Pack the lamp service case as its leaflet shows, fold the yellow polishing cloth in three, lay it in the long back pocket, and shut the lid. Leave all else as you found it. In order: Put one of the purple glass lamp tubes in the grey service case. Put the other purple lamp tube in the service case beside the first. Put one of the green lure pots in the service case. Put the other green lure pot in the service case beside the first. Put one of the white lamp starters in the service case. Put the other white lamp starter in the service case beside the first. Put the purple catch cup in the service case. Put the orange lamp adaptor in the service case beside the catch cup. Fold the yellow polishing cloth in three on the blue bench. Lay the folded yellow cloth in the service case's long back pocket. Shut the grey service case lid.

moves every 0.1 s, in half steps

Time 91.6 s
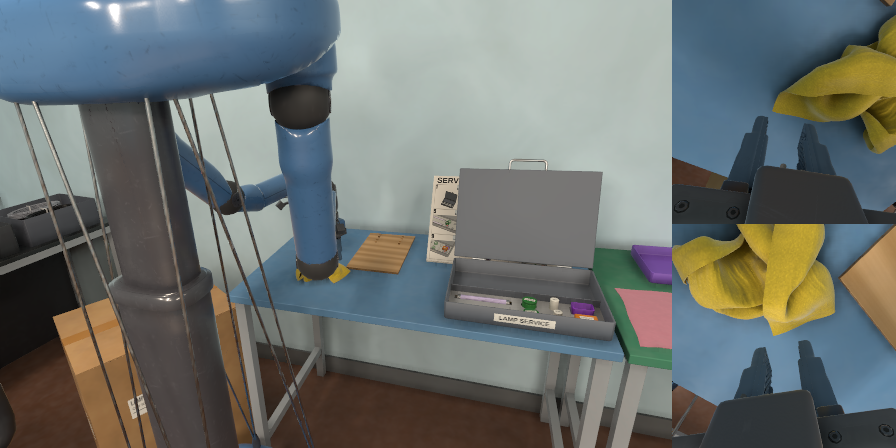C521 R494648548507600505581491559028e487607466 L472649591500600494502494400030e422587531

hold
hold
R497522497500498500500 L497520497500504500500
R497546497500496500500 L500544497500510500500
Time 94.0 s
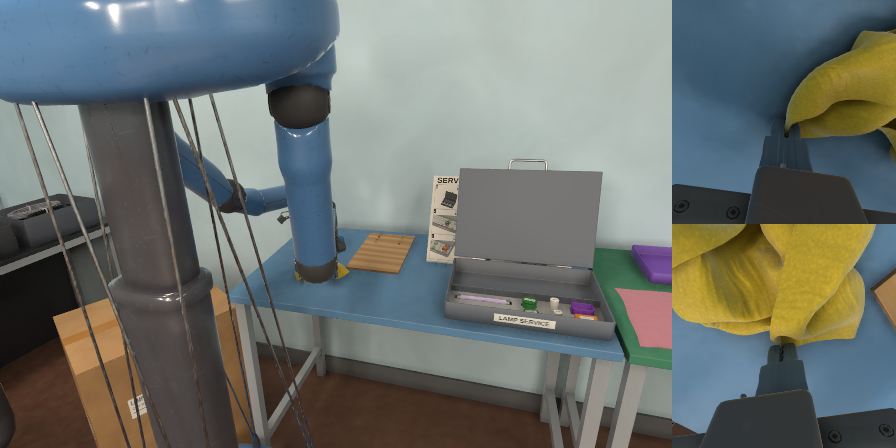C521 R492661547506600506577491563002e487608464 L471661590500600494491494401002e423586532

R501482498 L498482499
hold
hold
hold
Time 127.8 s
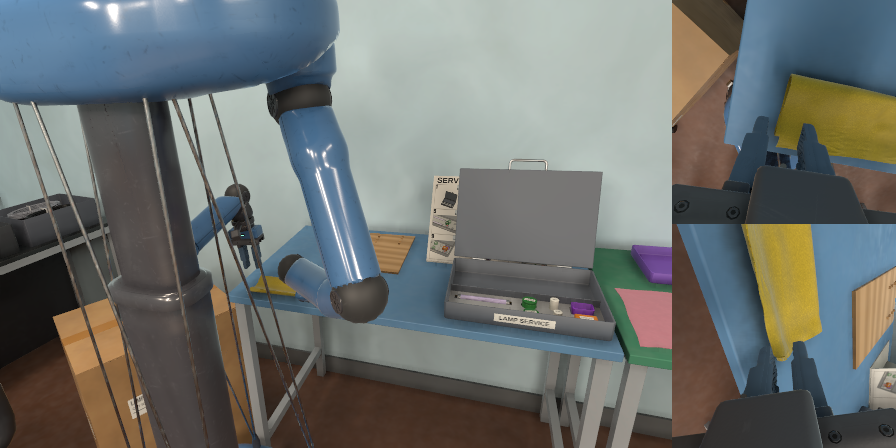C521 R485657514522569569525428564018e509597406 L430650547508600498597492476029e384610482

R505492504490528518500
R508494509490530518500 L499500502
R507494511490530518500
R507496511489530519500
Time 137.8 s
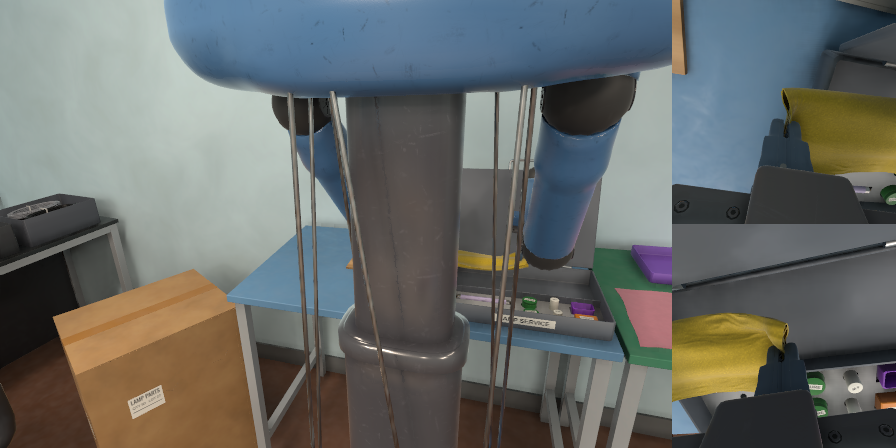C521 R632641520492600503594509466003e609597444 L576641540508600497594491466003e523593479

B498456499
B497460499
B497464500
B498470500
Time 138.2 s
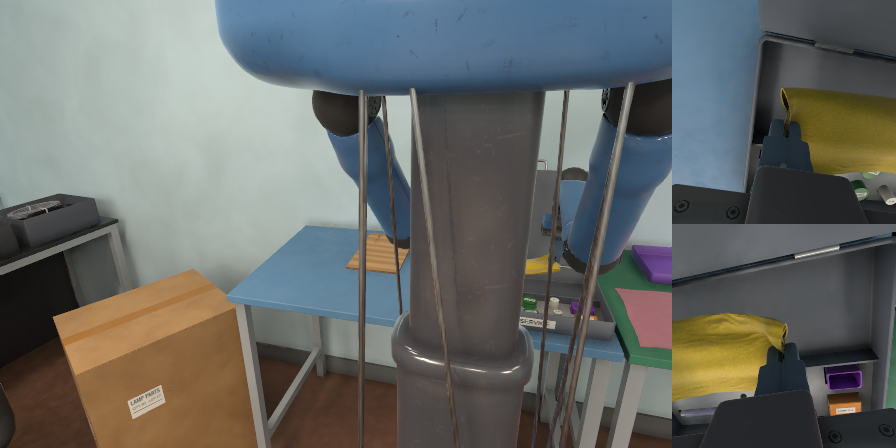C521 R649641512492600503593509466003e626597437 L593641532508600497594492466003e540593471

B499475500
B499480500
B499486500
B499492500
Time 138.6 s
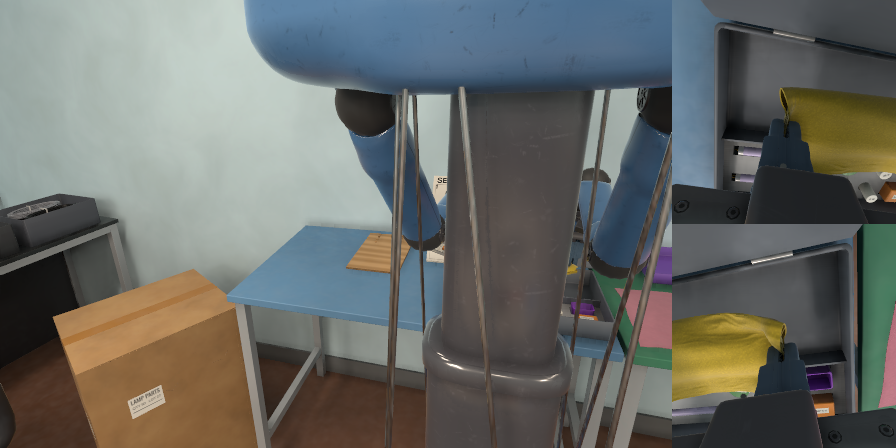C521 R658641508492600503593509466003e635597433 L602641529508600497594492466003e549593468

hold
hold
hold
hold
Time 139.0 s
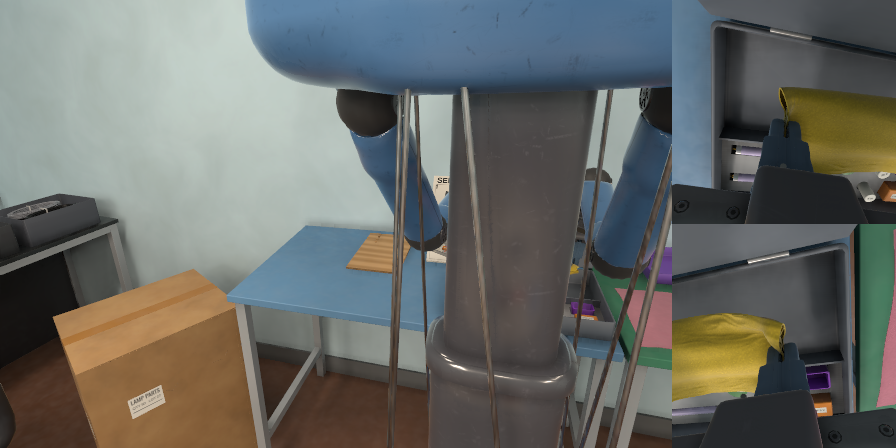C521 R658641508492600503594508466003e635597433 L602641528508600497594491466003e549593467

hold
hold
hold
hold
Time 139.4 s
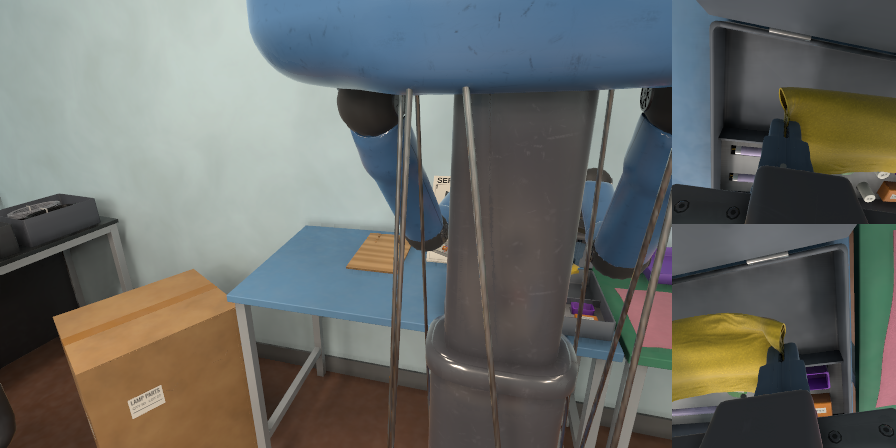C521 R658641508492600503593509466003e635597433 L602641528508600497594491466003e549593467

hold
R497520503 L497520503
R498540509500498500500 L498542506
R498546509 L498546506
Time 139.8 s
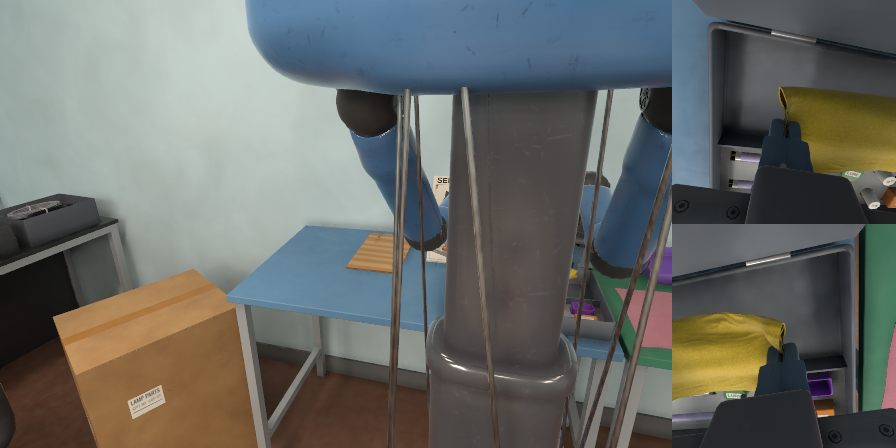C521 R658646509492600503594509466003e635597433 L602646529508600497594491466003e549593467

R499540507 L499540504
R499538502 L499536502
R499534502 L499534502
R500534500 L497534500
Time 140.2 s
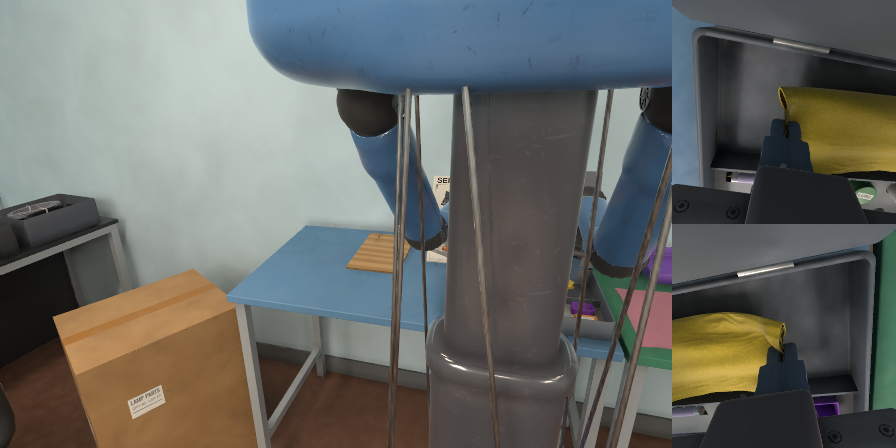C521 R657654510492600503594509466003e635597433 L602654530508600497594491466003e549593468

R500534500 L500534500
R500534500 L500534500
R500530500500500500519 L500530500501500498519
R500516500 L500516500
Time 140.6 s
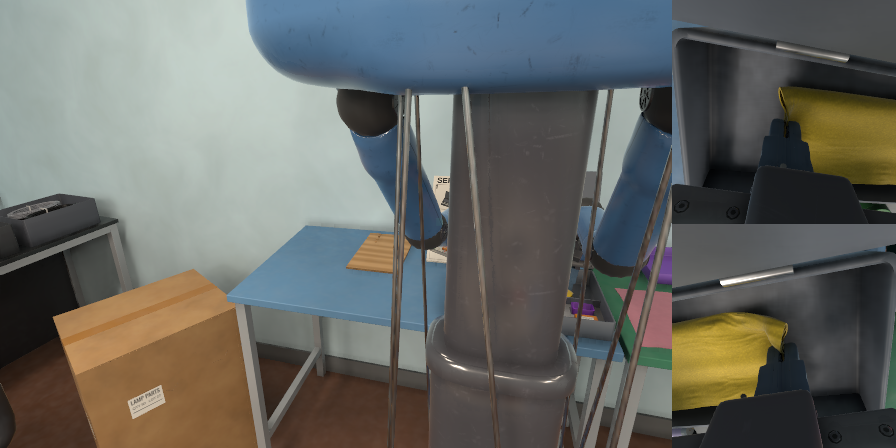C521 R657662510492600502594509466003e635596434 L602662530508600497594491466003e549593468

hold
hold
R500500497
hold
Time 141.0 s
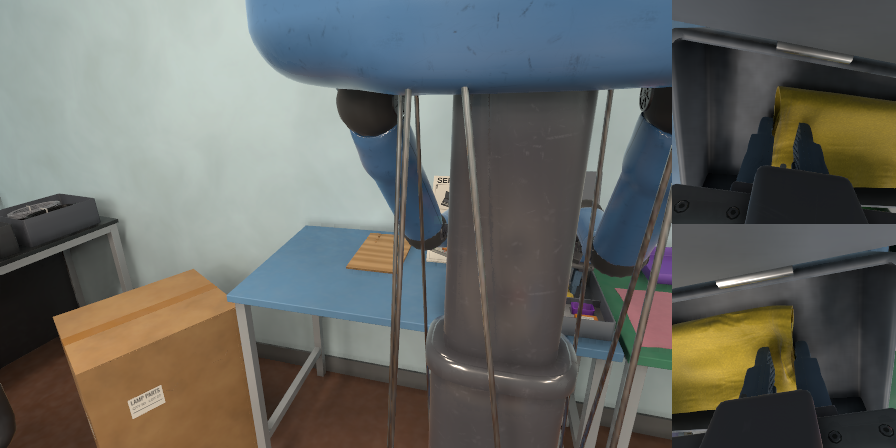C521 R657663510492600503594509466022e635596433 L602662530509600497594491466022e549593468

hold
hold
R500470500 L500472500
R499438502500498500500 L498442499
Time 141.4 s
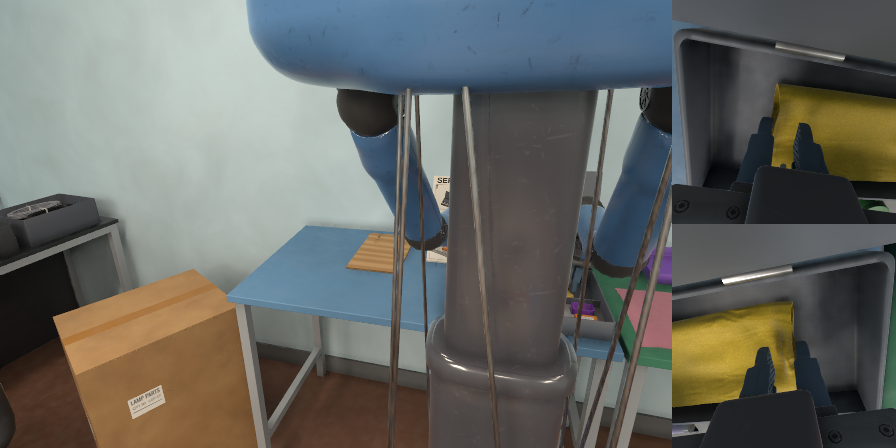C521 R658658510492600503594509467022e635597433 L602658530509600497594491466022e549593468

R497414503503494497500 L494424498
R493404505505488494500 L487424497502498501500
R491414511506480490500 L477444496504498501500
R490430515507474485500 L468470494504500501500
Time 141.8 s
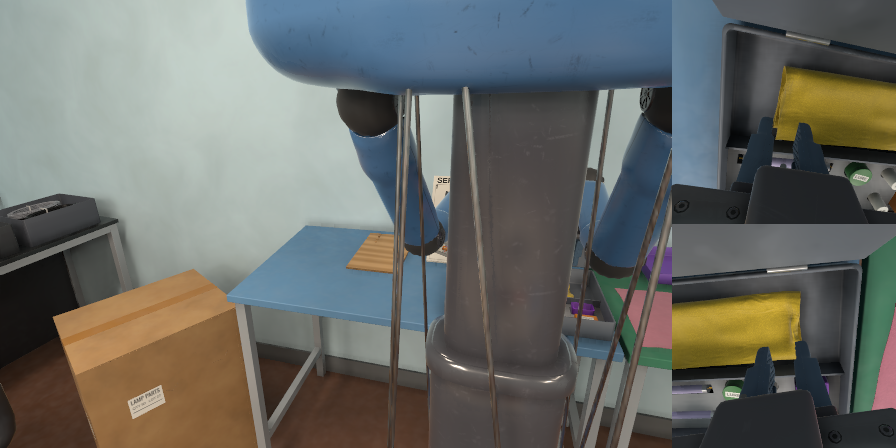C521 R656639512498600507598504478022e634597433 L598644529508600500594492467022e547595466

R487440518509470484500 L467486493504500501500
R487446518509470484500 L470490496506500500500
R487448518511470483500 L468492494507500501500
R489448517511468483500 L468492494507500501500
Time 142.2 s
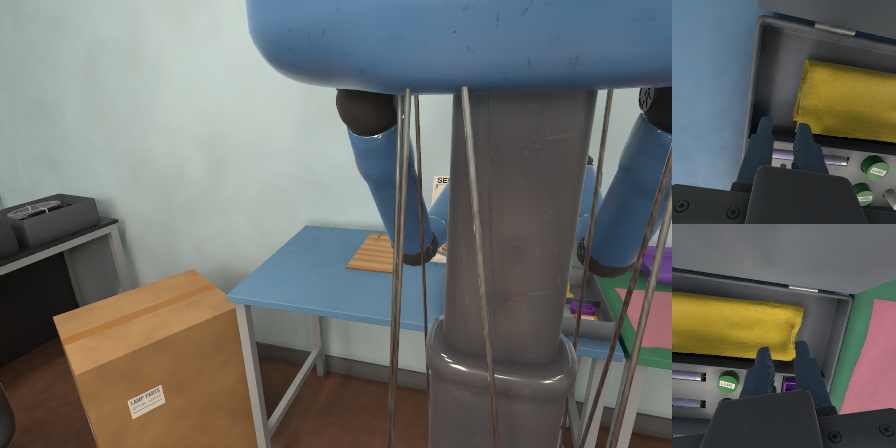C521 R653627516508599515600492501022e631597434 L591642528508600505594494466022e542599461

R487450515510468482500 L468492494504500501500
R489450517510470482500 L468494494504500501500
R487450518510470485500 L471494494506500500500
R487450518510470485500 L471492494506500500500
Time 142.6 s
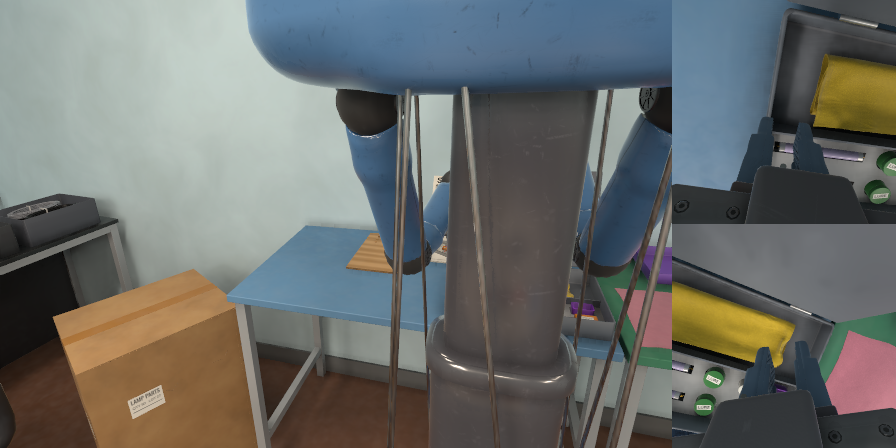C521 R651616520516595526595478524022e628597435 L584641527508599509594495466022e538602457

R486450517510470482500 L470492496506500502500
R486450517510470482500 L470492496506500502500
R487450518511470483500 L470492493506498500500
R487448518511470483500 L468492494506498500500
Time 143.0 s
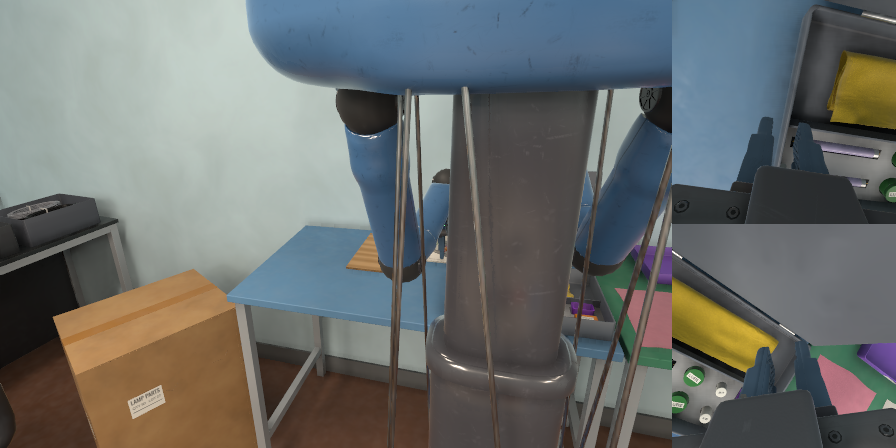C521 R648604524521590538583463542022e626596436 L577639525508599513594497467022e534604453

R487448518510470485500 L468494494506500500500
R485448521509470484500 L467492493506500500500
R485446524510470482500 L460492492506500502500
R485444527510470482504 L454492493506500502500
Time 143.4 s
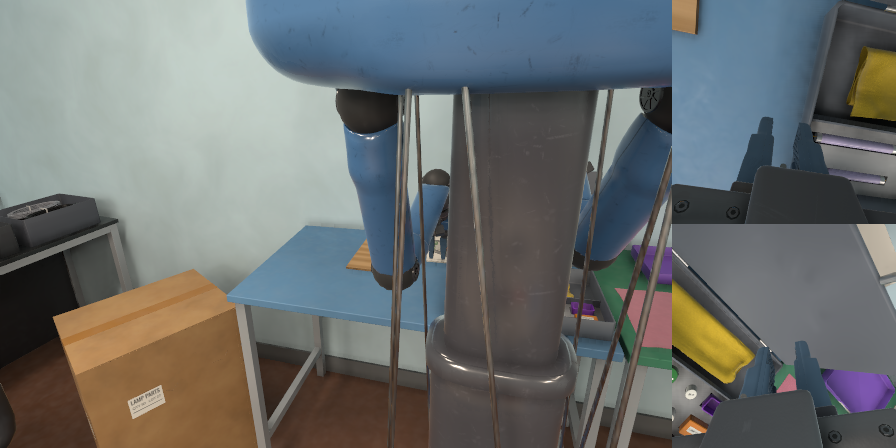C521 R644592529522584549565450557022e625595438 L569637524507598518594499466022e529606448

R486444532509470484500 L448494490506500500500
R488442539507470482500 L439494485506500500500
R489444551505470481500 L423494483506500500500
R491446560503472481500 L410496479506500500500
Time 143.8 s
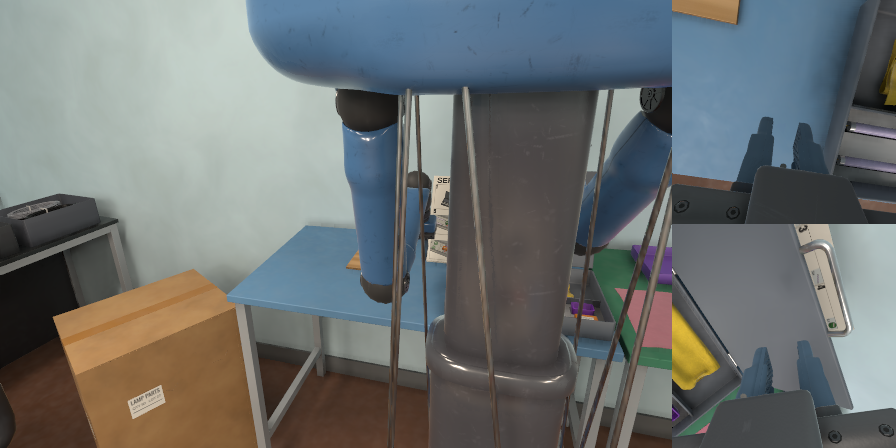C521 R642580539521579558543439567026e624590445 L553636521508597522594500466022e523608440

R496452564500478484500 L406498478
R498460564499482486500 L407500480503500500500
R499470551499486489500 L425500484
R500478537501490493500 L448500488
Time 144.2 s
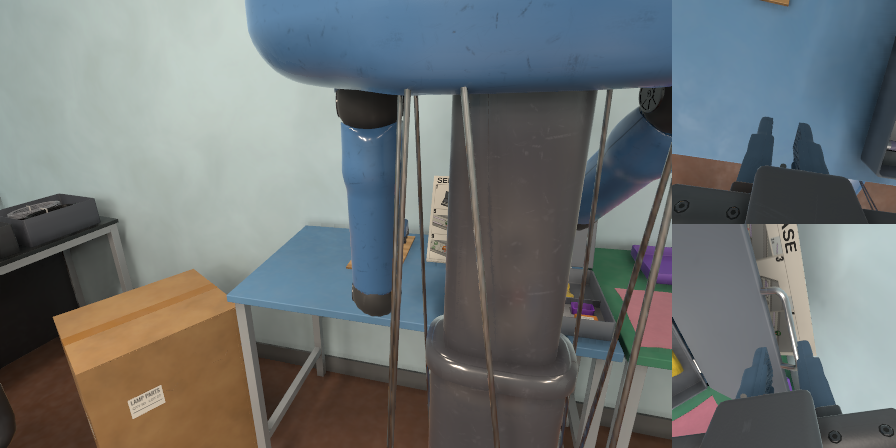C521 R641572551521577560528437572026e624580456 L535636517509597524594499466022e518609430

R501490517501494496500 L472500492
R502496504
hold
hold
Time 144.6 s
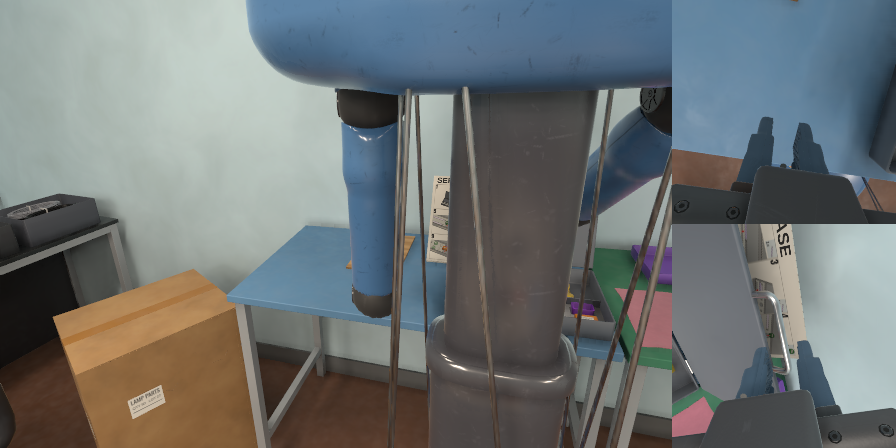C521 R642571553521577560525436572026e624579457 L533636516509597524594500466022e518610429

hold
hold
R498500499
L498500499
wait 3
